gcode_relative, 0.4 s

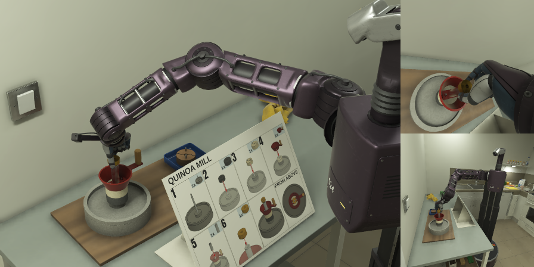R 539 -437 196, 0 1 -100, -21 -98 -1, 16, tips 12 20 104, 13 60 105, 5 38 53, -8 34 48, -18 33 43. Base. Camera 577 884 1175, -16 -81 -57, -98 19 1

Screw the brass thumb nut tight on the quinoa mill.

G91 G1 X-0.6 Y-0.2 Z-0.6 A-0.1 B-0.1 C45.0 S22.2
M100 (thumb) 0.2 -4.0 0.0
M100 (index) -0.3 3.9 0.1
M100 (ring) 0.3 0.2 1.2
